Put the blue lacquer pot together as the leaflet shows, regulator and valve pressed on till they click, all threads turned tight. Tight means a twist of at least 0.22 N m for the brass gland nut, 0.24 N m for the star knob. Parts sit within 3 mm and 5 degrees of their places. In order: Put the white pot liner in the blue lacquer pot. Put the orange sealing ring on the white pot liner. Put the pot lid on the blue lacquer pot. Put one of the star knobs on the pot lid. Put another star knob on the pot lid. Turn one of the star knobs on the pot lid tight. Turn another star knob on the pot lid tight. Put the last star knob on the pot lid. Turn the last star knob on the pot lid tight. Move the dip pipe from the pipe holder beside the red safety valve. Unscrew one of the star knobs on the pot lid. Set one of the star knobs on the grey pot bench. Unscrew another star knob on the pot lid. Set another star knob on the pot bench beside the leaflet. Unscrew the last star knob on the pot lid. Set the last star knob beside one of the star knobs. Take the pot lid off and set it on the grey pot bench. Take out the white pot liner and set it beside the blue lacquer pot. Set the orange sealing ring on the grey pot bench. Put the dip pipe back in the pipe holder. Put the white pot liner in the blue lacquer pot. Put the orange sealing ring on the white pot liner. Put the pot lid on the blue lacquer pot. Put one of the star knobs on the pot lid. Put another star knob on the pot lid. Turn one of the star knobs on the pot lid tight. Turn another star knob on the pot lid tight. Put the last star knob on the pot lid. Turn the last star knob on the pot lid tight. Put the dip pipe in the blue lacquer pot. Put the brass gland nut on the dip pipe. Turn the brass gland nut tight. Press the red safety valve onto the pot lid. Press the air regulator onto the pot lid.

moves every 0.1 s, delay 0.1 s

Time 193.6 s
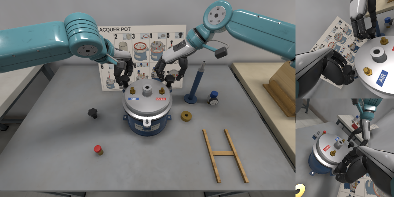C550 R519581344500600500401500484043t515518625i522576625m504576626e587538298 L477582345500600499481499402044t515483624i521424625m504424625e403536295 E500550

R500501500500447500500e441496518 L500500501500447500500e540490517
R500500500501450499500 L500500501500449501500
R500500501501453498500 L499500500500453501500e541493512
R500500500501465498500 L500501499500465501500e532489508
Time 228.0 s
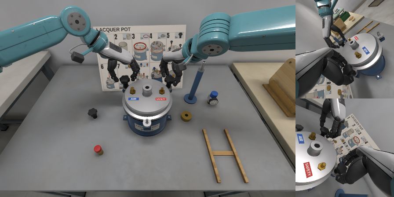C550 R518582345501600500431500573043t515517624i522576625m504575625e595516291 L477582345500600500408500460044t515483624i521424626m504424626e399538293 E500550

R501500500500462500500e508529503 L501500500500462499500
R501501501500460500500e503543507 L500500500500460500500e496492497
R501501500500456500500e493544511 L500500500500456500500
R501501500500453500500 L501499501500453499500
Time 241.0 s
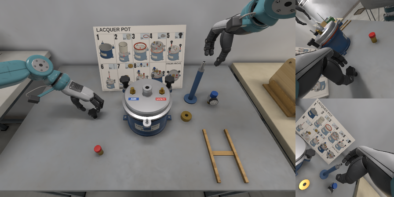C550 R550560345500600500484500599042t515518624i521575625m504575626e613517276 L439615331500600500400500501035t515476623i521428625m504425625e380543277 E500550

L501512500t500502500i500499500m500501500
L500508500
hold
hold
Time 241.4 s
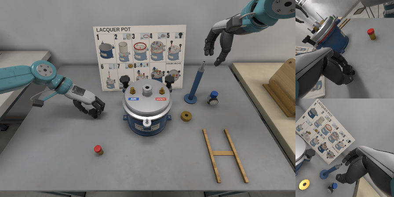C550 R550560345500600501484500599042t515518624i521575625m504575626e613517276 L439617331500600500400500501042t515482624i521425625m504425625e381544278 E500550

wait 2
Lt500495500i500505500m500505500
hold
Li500505500m500505500
Lt500496500i500505500m500505500
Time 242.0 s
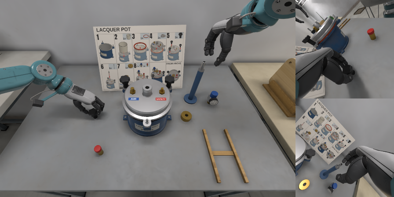C550 R550560345500600500484500599042t515518624i521575625m504575626e613517276 L439617331500600500400500501033t515477624i521429625m504430625e381544278 E500550

Li500501500m500505500
Lt500501500i500499500m500505500
Lt500495499i500504499m500501499
Lt501488497i500508498m500502498
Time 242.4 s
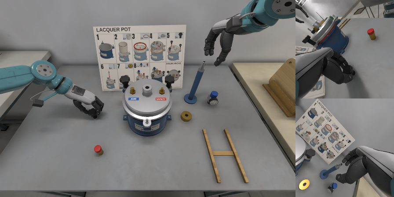C550 R550560345500600500484500599042t515518624i521575625m504575626e613517276 L439617331500600500400500501031t515478624i521431625m504432625e381544278 E500550

Lt501489498i500507499m500501499
Lt501489498m500502499
L500495500t501489498i500507498m500503499
L500487500t501488498i500509498m500505499
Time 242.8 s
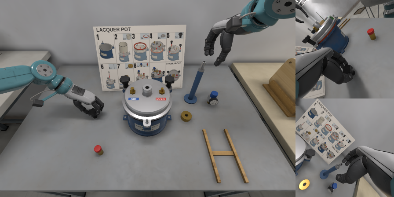C550 R550560345500600500484500599042t515518624i521575625m504575626e613517276 L439617331500600500400500501030t515476624i521431625m504432625e381544278 E500550

L502479498
L506474494t501487497i499509498e494485494
L512473485e493483493
L520475475t501486497i499509498
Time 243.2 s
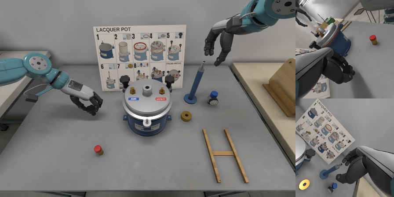C550 R550560345500600500484500599042t515518624i521575625m504575626e613517276 L441607328500600500400500500029t515476624i521431625m504432625e379539275 E500550

L527477467t501485497i500510498
L530478464t501484496i500511497m500505498
L531479463t501483496
L531479463i499512497e498486497
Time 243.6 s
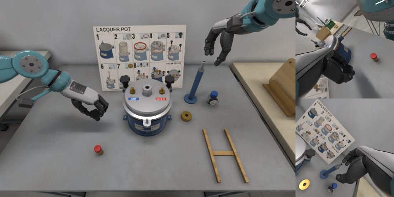C550 R550560345500600500484500599042t515518624i521575625m504575626e613517276 L455596312500600500400500500029t515476624i522432625m504432625e376534272 E500550

L532478465i499511497
L535476469
L538474476
L541472485
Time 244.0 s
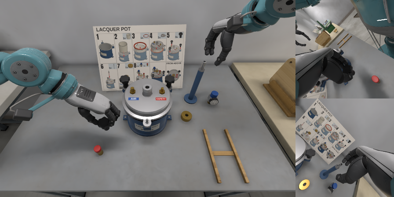C550 R550559345500600501484500599042t515518624i521575625m504575626e613517276 L468587300500600500400500501029t515476624i521432625m504432625e379527275 E500550

L543471494e530476526
L543470503
L542471508
L540474511
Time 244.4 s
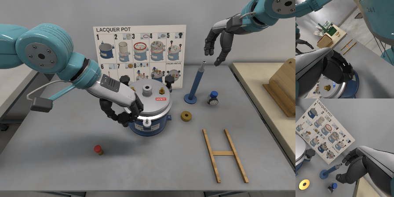C550 R550560345500600500484500599042t515518624i521575625m504575626e613517276 L486575301499600500400499501029t515476624i521432625m504432625e393518286 E500550

L534483510
L525497508e522494512
L515509504
L506515502
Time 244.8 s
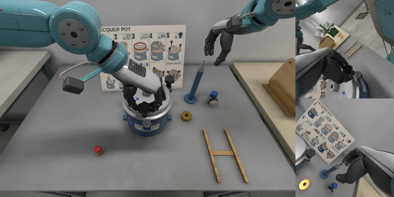C550 R550560345500600501484500599042t515518624i521575625m504575626e613517276 L497573304499600500400499501029t515476624i521432625m504432625e403515292 E500550

L502514501
L500507500
hold
hold
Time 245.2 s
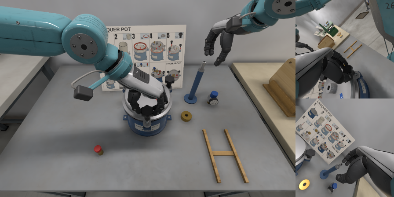C550 R550560345500600500484500599042t515518624i521575625m504575626e613517276 L497576304500600500400500501029t515476624i521432625m504432625e404517293 E500550

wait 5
L499501500
L499503500
L500504500
L500505500
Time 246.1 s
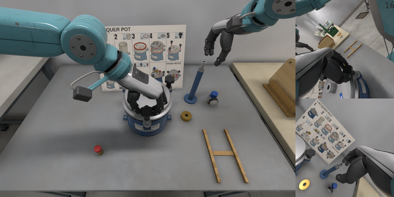C550 R550560345500600500484500599042t515518624i521575625m504575626e613517276 L497577304500600500400500501029t515476624i521432625m504432625e404517293 E500550

L500505500
L500505500
L500505500
L500505500
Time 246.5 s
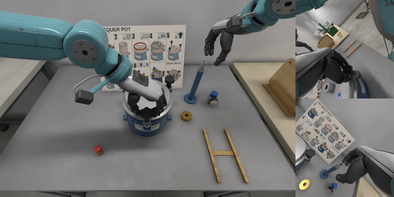C550 R550560345500600500484500599042t515518624i521575625m504575626e613517276 L497579304500600500400500501029t515476624i521432625m504432625e404518293 E500550

L500505500
L500505500
L500505500
L500504500
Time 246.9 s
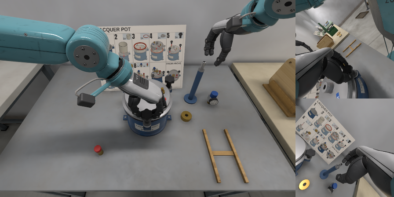C550 R550560345500600500484500599042t515518624i521575625m504575626e613517276 L497581304500600500400500501029t515476624i521432625m504432625e404519294 E500550

hold
L500500500
hold
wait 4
L500500500500507500500
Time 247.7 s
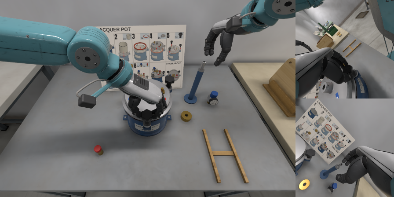C550 R550560345500600500484500599042t515518624i521575625m504575626e613517276 L497581304500600500400500501029t515475624i521432625m504432625e404519294 E500550

L500500500500517500500
L499501500500533500500e511533511
L499501500500546500500
L499501501500553500500
